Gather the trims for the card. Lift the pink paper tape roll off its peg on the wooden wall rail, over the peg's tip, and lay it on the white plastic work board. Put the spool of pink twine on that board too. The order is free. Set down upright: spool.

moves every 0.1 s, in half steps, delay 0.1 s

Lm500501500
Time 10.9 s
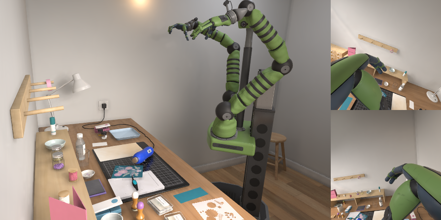C515 R524477709488565425408465485118t515472641i523610644m506610644e637496752 L544485564439566543558501581118t515527641i523390644m506390644e657518579

L492502497499500503500t500495502i500506500m500506500
L480508490498498505500t500489502i500512500m500512500
L459518477493498510500t500489502i500512500m500512500
L436526466490496516500t500491503i500512500m500512500
L415534456485496520500t500491501i500512500m500512500
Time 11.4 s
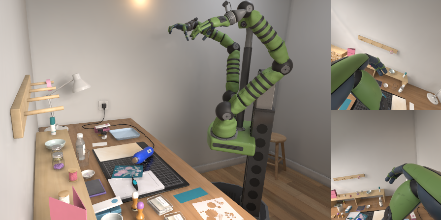C515 R524477709488565425408465485118t515472641i523610644m506610644e637496752 L541486562437565542558503582102t515518643i523400644m506400644e657518579

L399540445484494523500t500491500i500510500m500510500
L391542443481494525500t500495498i500505500m500505500
L386544441479494525500t500498498i500502500m500503500
L385542439476494524500t500499497i500501500m500501500
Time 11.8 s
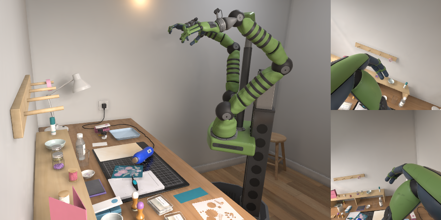C515 R524477709488565425408465485118t515472641i523610644m506610644e637496752 L523493552428560534554519582084t515512646i523412644m506412644e654517575

L385542439475494523500t500496498
L385540439473494522500t500496501
L385540439473494522500t500498501i500502500m500501500
L384540437470494521500t500493502i500506500m500503500
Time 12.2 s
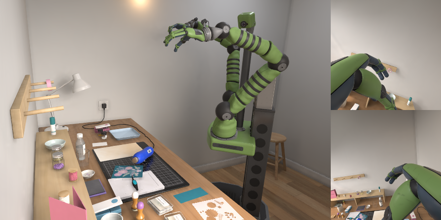C515 R524477708488565425408465485118t515472641i523610644m506610644e637496752 L503499542420555523548537579079t515507644i523413644m506413644e645511574

L384540437469494519500t500499500i500501500m500501500
L384540437466496518500t500494502i500503500m500502500
L386540436466496516500t500501499i500497500m500498500
L386540436464496517500t500501499
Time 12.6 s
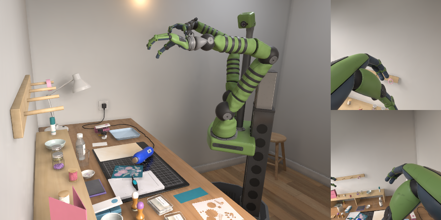C515 R524477709488565425408465485118t515472641i523610644m506610644e637496752 L483506531414549512542556572071t515502645i523417644m506415644e628502575

L388540435464496517500i500497500e345454517
L387542433464496517500
L389544433464498517500
L389548433464498517500
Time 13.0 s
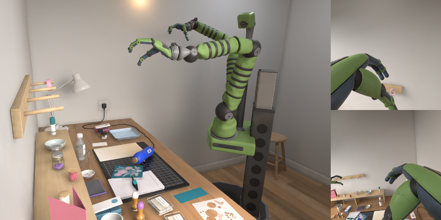C515 R524477709488565425408465485118t515472641i523610644m506610644e637496752 L464512520410543501535573559075t515504644i523414644m506413644e603496576

L390550434464500517500
L390552434464500517500
L390552434464500517500
L391554436464502517500
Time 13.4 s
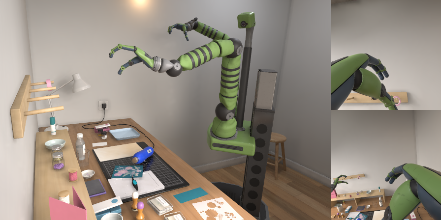C515 R524477708488565425408465485118t515472641i523610644m506610644e637496752 L445520508406534493528586542075t515504644i523414644m506413644e577500569

L393556435464502517500
L393560437465504519500
L395562436465504521500
L401562440469506519500
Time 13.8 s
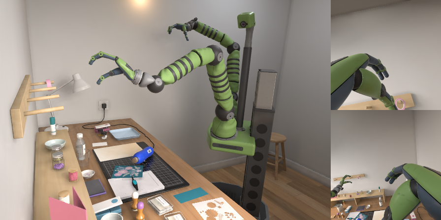C515 R524477708488565425408465485118t515472641i523610644m506610644e637496752 L426529497403523489520595523075t515504644i523414644m506413644e551513561

L411558447473506517500
L430546458478506515500
L451532470484504512500
L472518482491502509500
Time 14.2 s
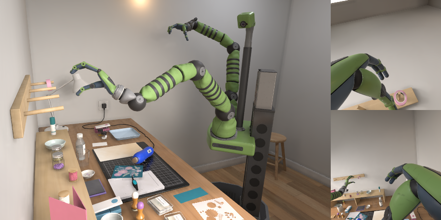C515 R524477708488565425408465485118t515472641i523610644m506610644e637496752 L412538489401514490513599509075t515504644i523414644m506413644e537528554

hold
hold
hold
hold
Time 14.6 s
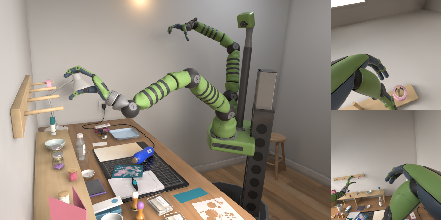C515 R524477708488565425408465485118t515472641i523610644m506610644e637496752 L408540487401510491509599505075t515504644i523414644m506413644e532535551

hold
hold
hold
L504492503498500501500
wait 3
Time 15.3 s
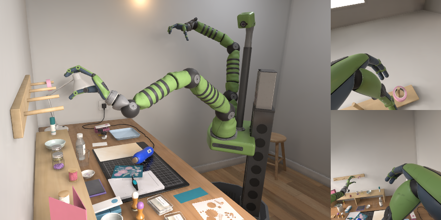C515 R524477708488565425408465485118t515472641i523610644m506610644e637496752 L408540487401509490509600504075t515504644i523414644m506413644e532535552

L504496503
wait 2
L490498502m500501500
L475500503
L449504504
L431506504
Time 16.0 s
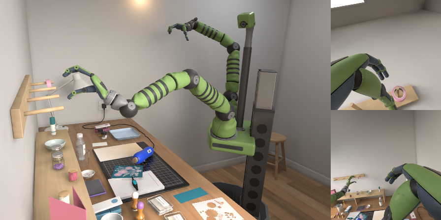C515 R524477708488565425408465485118t515472641i523610644m506610644e637496752 L406540487401509491509600504074t515504644i523414644m506414644e531537551

L424506502
L429506500
L445504499
L460500499
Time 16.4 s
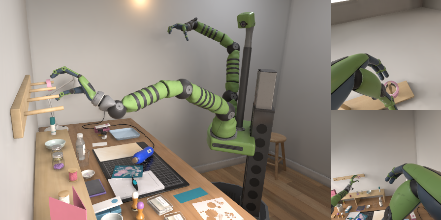C515 R524477708488565425408465485118t515472641i523610644m506610644e637496752 L392542487401510491509599504074t515504644i523414644m506414644e522552550

L478498501
hold
L501496502
hold
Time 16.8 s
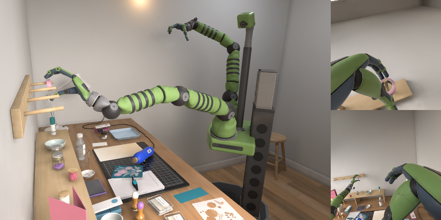C515 R524477708488565425408465485118t515472641i523610644m506610644e637496752 L389542487401509491509600504074t515504644i523414644m506414644e520558549

hold
hold
Lt500495501i500505500m500505500
hold
Lt500495501i500505500m500505500
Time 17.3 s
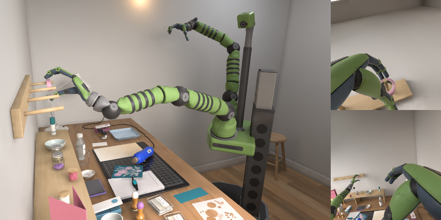C515 R524477708488565425408465485118t515472641i523610644m506610644e637496752 L389542487401509490509600504068t515500645i523417644m506418644e520558549

Lt500495501i500505500m500505500
Lt500495501i500505500m500505500
Li500505500m500501500
Lt499496500i500500499m500499500
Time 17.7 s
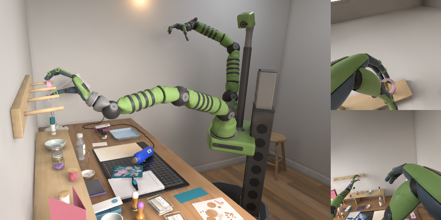C515 R524477708488565425408465485118t515472641i523610644m506610644e637496752 L389542487401509490509600504058t515495646i523422644m506421644e520558549

Lt499496500i500499500
L503498501t500496500
Lt500495500
Lt500495501
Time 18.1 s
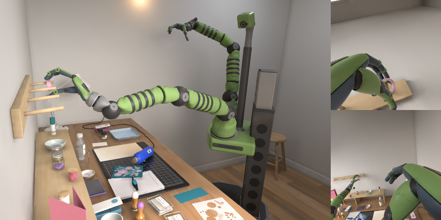C515 R524477708488565425408465485118t515472641i523610644m506610644e637496752 L389542487401509490509600504055t515490646i523421644m506420644e520558549

Lt500495501
Lt500495500
hold
Lt500497500
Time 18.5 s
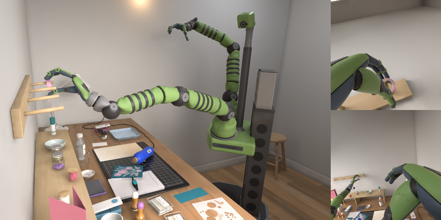C515 R524477708488565425408465485118t515472641i523610644m506610644e637496752 L389542487401509490509600504049t515484647i523421644m506420644e520558549

Lt500495500
Lt500497500i500502499m500502499
Lt500493501i499506499m500503499
Lt500489501i499509499m500505499
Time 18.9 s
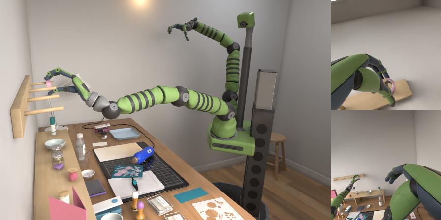C515 R524477708488565425408465485118t515472641i523610644m506610644e637496752 L389542487401509490509600504046t515482647i523421644m506420644e520558549

Lm500505499
Lt501489500m500505499
hold
Li499508498
hold
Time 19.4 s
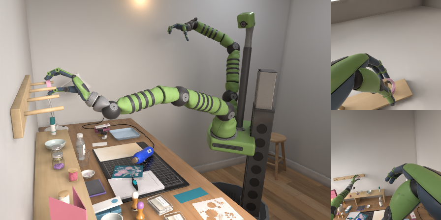C515 R524477708488565425408465485118t515472641i523610644m506610644e637496752 L389542487401509490509600504044t515481647i523422644m506421644e520558549

hold
L512488507
L523478511
L546474523
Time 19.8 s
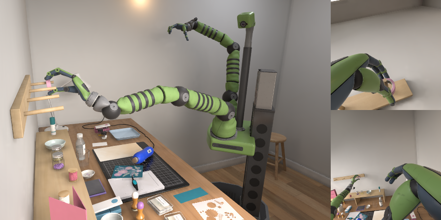C515 R524477708488565425408465485118t515472641i523610644m506610644e637496752 L389542487401509490509600504044t515481647i523422644m506421644e521555550

L566478533
L582484543
L590490546502500499500
L595504544509494496500
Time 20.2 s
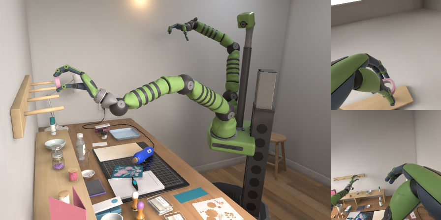C515 R524477708488565425408465485118t515472641i523610644m506610644e637496752 L398539491401509490508600504044t515481647i523422644m506421644e527541553

L596524541518490492500
L594546536527484487500
L587562530533480485500
L582574524538476482500
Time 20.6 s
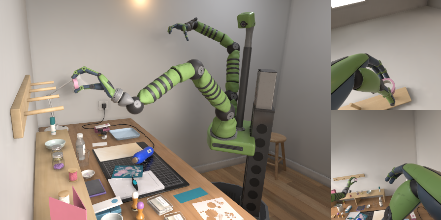C515 R524477708488565425408465485118t515472641i523610644m506610644e637496752 L415543498402514485512598515044t515481647i523422644m506421644e542520559

L578576521540476481500
L577576519540476481500
L577576519539476484500
L579576518539474484500
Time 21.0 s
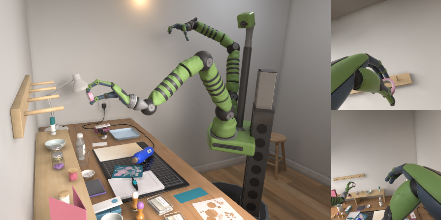C515 R524477708488565425408465485118t515472641i523610644m506610644e637496752 L426555501406526477517592535044t515481647i523422644m506421644e549513562

L579576518538474482500
L579574518540474481500
L579574518540474481500
L576574517539474484500
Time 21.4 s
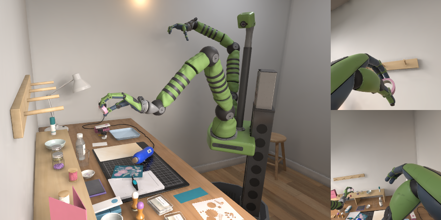C515 R524477708488565425408465485118t515472641i523610644m506610644e637496752 L441571503414542471518578560044t515481647i523422644m506421644e559507566

L576576517538476482500
L577576515538476482500
L577574515538474482500
L577576515541474483500
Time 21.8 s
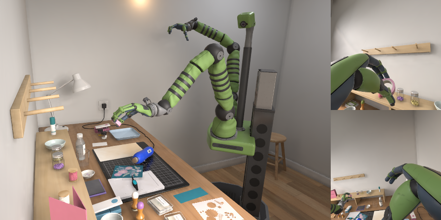C515 R524477708488565425408465485118t515472641i523610644m506610644e637496752 L454585506423557470515561578044t515481647i523422644m506421644e564504567

L576576515541474483500
L577576513541474483500
L575576514538474482500
L575576514538476482500
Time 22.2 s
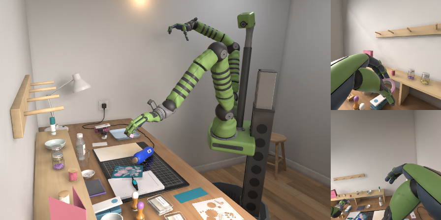C515 R524477708488565425408465485118t515472641i523610644m506610644e637496752 L465597508432569474508543590044t515481647i523422644m506421644e567503568

L572580513538476482500
L569588510538476482500
L562598504537476480500
L550610499536480479500
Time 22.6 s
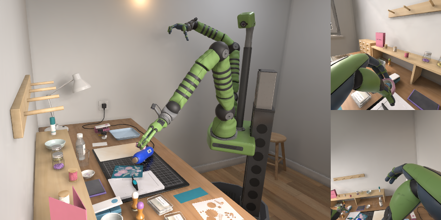C515 R524477708488565425408465485118t515472641i523610644m506610644e637496752 L478611510443580481498522598044t515481647i523422644m506421644e569502568

L536618492533482480500
L518616487526488481500
L504608485521492484500
L496584486514496487500
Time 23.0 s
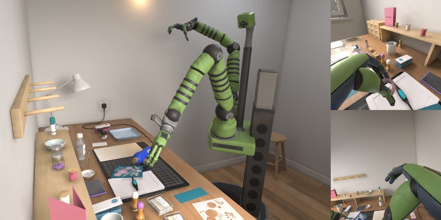C515 R524477708488565425408465485118t515472641i523610644m506610644e637496752 L485633510455589493488502599044t515481647i523422644m506421644e556509565

L495558489509498491500
L497530495
hold
hold
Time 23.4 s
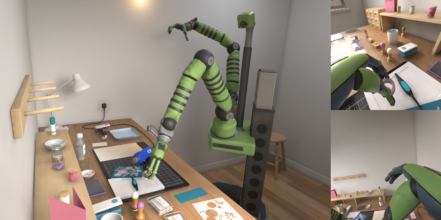C515 R524477708488565425408465485118t515472641i523610644m506610644e637496752 L484643508460591497487497599044t515481647i523422644m506421644e549513563

hold
L499508503498500501500
L497520504496500500500
L496536506493500499500
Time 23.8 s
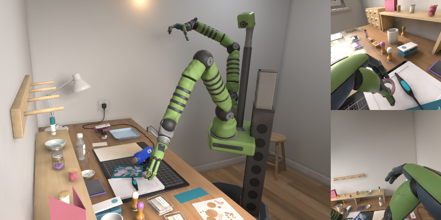C515 R524477708488565425408465485118t515472641i523610644m506610644e637496752 L484645508460591497487498599044t515481647i523422644m506421644e548514563

L496544506491500500500
L498542505
L500532504
L501516502
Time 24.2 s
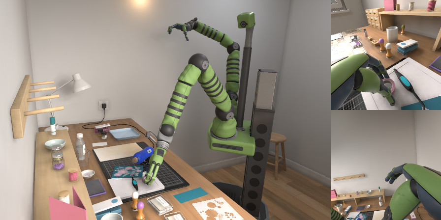C515 R524477708488565425408465485118t515472641i523610644m506610644e637496752 L483652509460591493487502599044t515481647i523422644m506421644e542519561

hold
hold
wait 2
L504498498t501492501i500505500m500503500
L503498496t500497500i500502500m500501500
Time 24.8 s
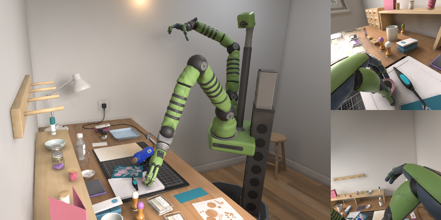C515 R524477708488565425408465485118t515472641i523610644m506610644e637496752 L483653509460591493487502599044t515481647i523422644m506421643e542519561

Lt500501500i500499500m500499500
Lt500502500i500499500m500499500
Lt500502500i500498500m500498500
Lt500502500i500498500m500497500
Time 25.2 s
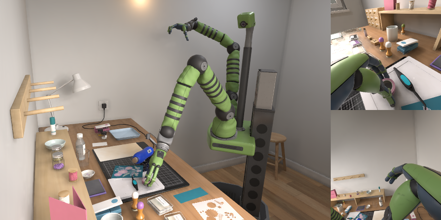C515 R524477708488565425408465485118t515472641i523610644m506610644e637496752 L483653508460591493487502599048t515484647i523421644m506420643e542519561

Lt500507500i500494500m500493500
Lt500515499i500494500m500491500
Lt500513498i500497500m500491500
Li500501500m500493500
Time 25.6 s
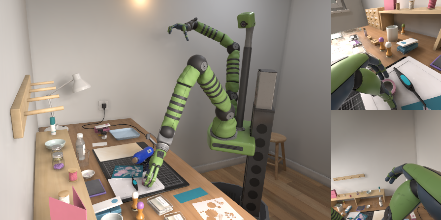C515 R524477708488565425408465485118t515472641i523610644m506610644e637496752 L483653508460591493487502599065t515493646i523415644m506412643e542519561

L502500499i500503500
Li500504500
L502500499m500499501
Li500502500m500499501
Lm500500501
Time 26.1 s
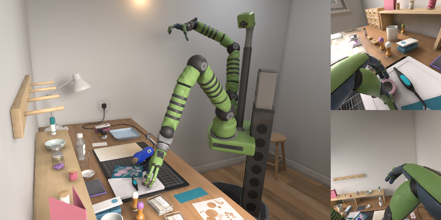C515 R524477709488565425408465485118t515472641i523610644m506610644e637496752 L483653508460591493487502599068t515497645i523419644m506410643e542519561

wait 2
L501486502i500501500m500505500
L500468500500502500500m500510500
L495438494498504501500t500497501i500503500m500501500
L489416485496506500500t501492502i500506499m500499500
L474400468493512499500t500501500i500501500m500504500
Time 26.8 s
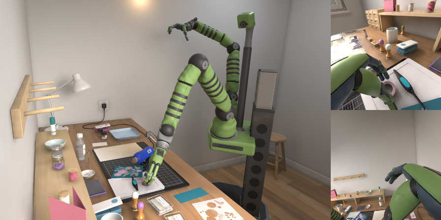C515 R524477708488565425408465485118t515472641i523610644m506610644e637496752 L483647508460591493488503599063t515496646i523421644m506415644e546515563

L462396452488518499500t500503499i500498500
L452394439485522500500m500506500
L447396434483524501500
L443398430482524500500
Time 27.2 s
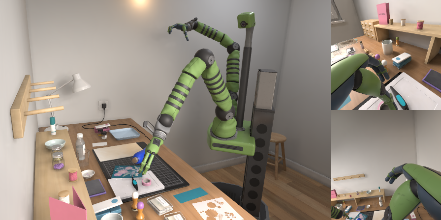C515 R524477708488565425408465485118t515472641i523610644m506610644e637496752 L477633501460591491496508600062t515497645i523421644m506420644e551511564

L438404425482526500500
L433414419482524500500
L431424413483524501500
L427432410485522500500e467530480
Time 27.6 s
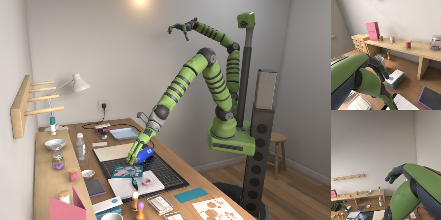C515 R524477708488565425408465485118t515472641i523610644m506610644e637496752 L467617489459590488511518598062t515497645i523421644m506421644e552510565

L426438409485522500500e458538480
L432448415487520501500e449544484
L439460422487516501500e435548497
L442464428488514503500e416556513
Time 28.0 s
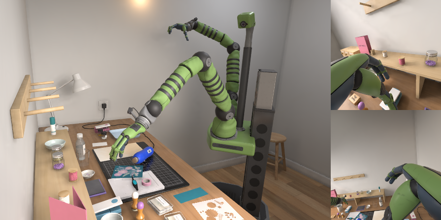C515 R524477708488565425408465485118t515472641i523610644m506610644e637496752 L453606472457589486524526593062t515497645i523421644m506421644e542518562

L435464422487514501500e400576513
L424458414486516502500e402596497
L424462412487516500500
L431470419489516501500
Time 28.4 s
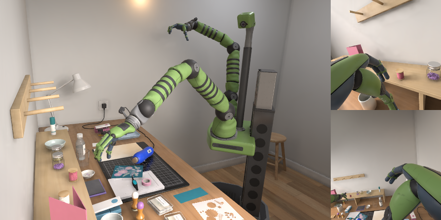C515 R524477708488565425408465485118t515472641i523610644m506610644e637496752 L444602461455588484531532590062t515497645i523421644m506421644e530528564

L451478437492512502500
L468482455495508503500
L485488476
L493492490
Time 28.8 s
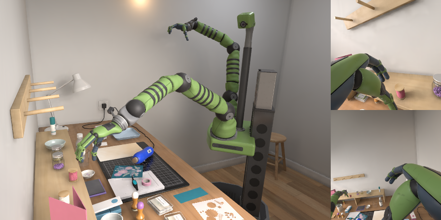C515 R524477708488565425408465485118t515472641i523610644m506610644e637497752 L433598449455588484538536585062t515497645i523421644m506421644e522544557

hold
L502496499498500501500
L503496501
hold
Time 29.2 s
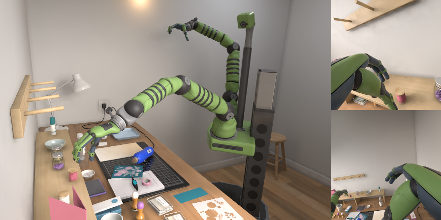C515 R524477708488565425408465485118t515472641i523610644m506610644e637497752 L433597448454587483538537585062t515497645i523421644m506421644e522545556

hold
L491504500t500499500
L477512498t500496501i500503500m500501500
L458524495t500498500i500502500m500502500
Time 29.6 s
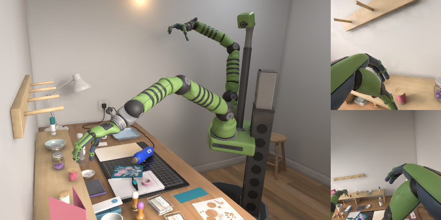C515 R524477708488565425408465485118t515472641i523610644m506610644e637497752 L432598448454587483538537585061t515497645i523421644m506421644e521547556

L446534494t500498501m500501500
L453546493t500494501i500504499m500503499
L463554497t500499500i500501500m500501500
L482548500t500496501i500503500m500502500
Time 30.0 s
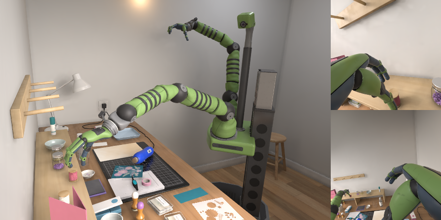C515 R524477708488565425408465485118t515472641i523610644m506610644e637497752 L425603447455587483539536585056t515494646i523423644m506422644e517557554

L494538501t500502499i500500501
L501520502i500501500m500502500
Lt500502499
hold
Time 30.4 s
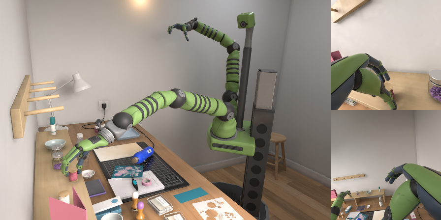C515 R524477708488565425408465485118t515472641i523610644m506610644e637497752 L422611446454587483538537585053t515493646i523425644m506424643e516562552

hold
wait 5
Lt500495500i500505500m500505500
hold
Lt500495500m500505500
